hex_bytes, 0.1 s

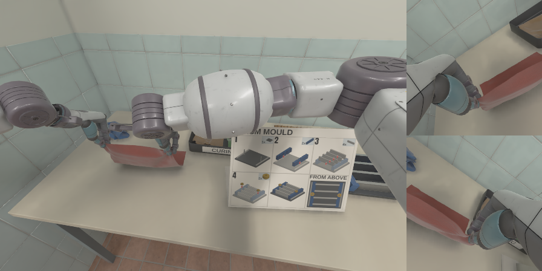R -124 419 415, 0 100 0, 11 0 99, 0, tips 22 53 153, 30 66 156, 6 61 154. L -374 407 442, 0 100 0, -10 0 -99, 0, tips 20 -53 153, 29 -65 156, 5 -62 154. Base. Head 6 40. Camera 589, 0 64 77, 100 0 0

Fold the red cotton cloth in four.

7EE79F862800800800FFF80080080080080080080080080080F86085E800800800FFF800800800800800800800800800800800800800800
